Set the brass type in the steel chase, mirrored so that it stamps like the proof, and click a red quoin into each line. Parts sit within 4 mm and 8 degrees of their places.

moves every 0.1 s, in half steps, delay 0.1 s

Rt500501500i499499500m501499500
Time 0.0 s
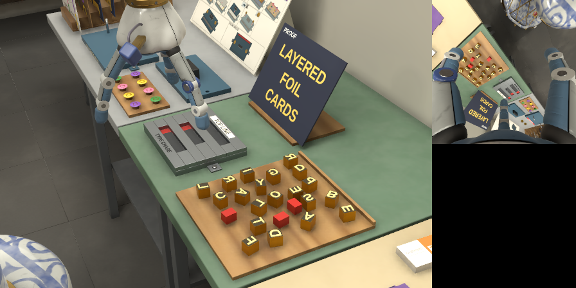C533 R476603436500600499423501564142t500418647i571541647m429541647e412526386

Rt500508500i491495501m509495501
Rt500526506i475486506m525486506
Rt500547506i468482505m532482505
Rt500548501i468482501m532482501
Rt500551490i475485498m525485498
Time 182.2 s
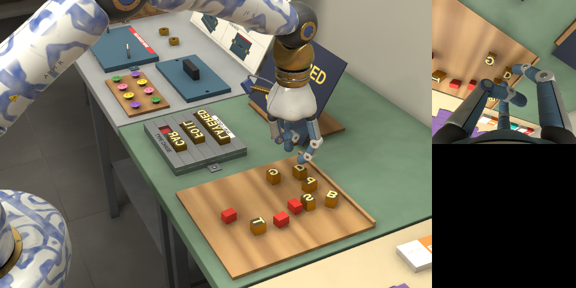C533 R528659481499600500588501548036t500529603i522512646m479512647e464563443

hold
R500498500500500500500
R498498501
hold
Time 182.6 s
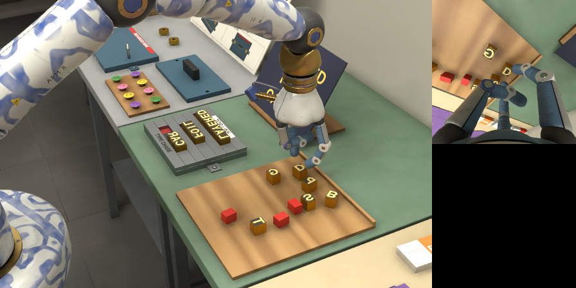C533 R530660480500600500584500554036t500529603i522512646m479512647e465564442

hold
hold
R502508499
R504516498
R504520498
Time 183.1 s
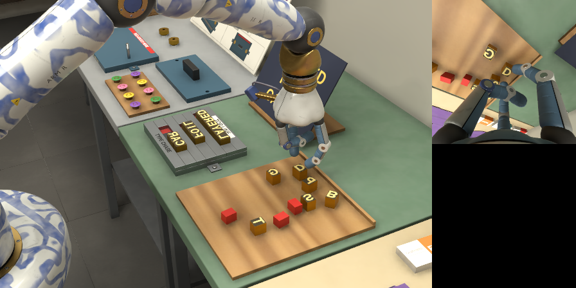C533 R530660480500600500585500553036t500528603i522512646m479512647e465565443

R502520499
R500516500
R498510501
hold
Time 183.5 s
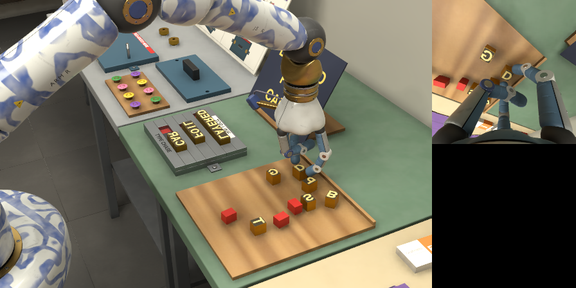C533 R531665480500600500585500553036t500529603i522512646m479512647e467567443

hold
R502500499
hold
Ri493496500m506497500
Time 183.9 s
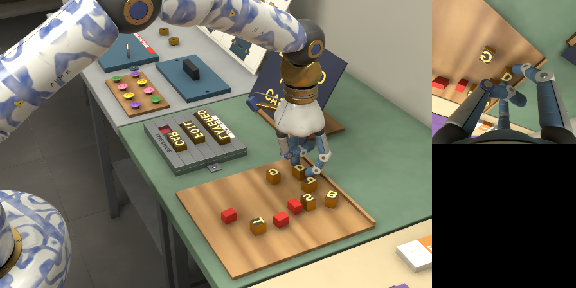C533 R531665480500600500585500553036t500528603i522512646m479512647e467567443

hold
hold
Ri495497500m504498500
Ri493497499m507497499
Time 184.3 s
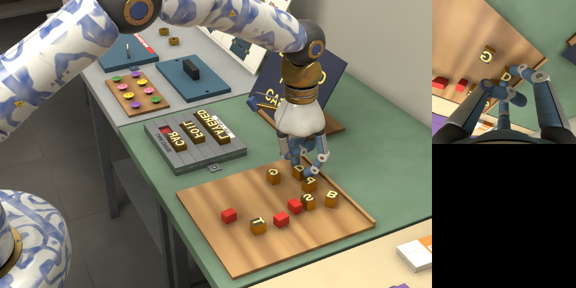C533 R531665480500600500585500553030t500529603i517509647m482510647e467567443

Ri491497498m509496498
Ri490498496m511496496
Ri489499496m512497495
Ri490501496m512499495
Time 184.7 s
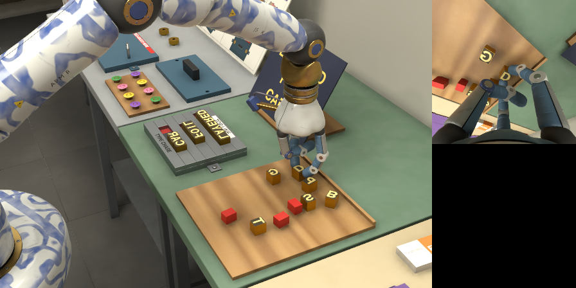C533 R531665480500600500585500553027t500529603i516508648m483508648e467567443

hold
hold
hold
R498484501
